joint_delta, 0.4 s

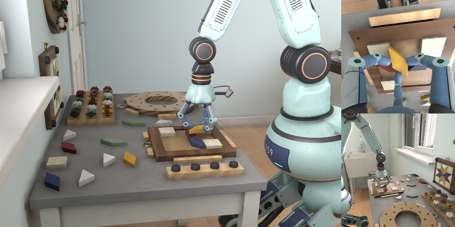R joints 8 8 137 4 25 -59, 291 -41 44, -1 0 -100, 67 74 0, 37, tips 0 -26 132, 23 14 133, -22 13 132. Torso joints 167. Base. Camera 667 945 443, -26 -91 -32, -96 27 1

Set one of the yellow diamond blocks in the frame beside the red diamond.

R520519503577483416485t500501500i496499498m502500499
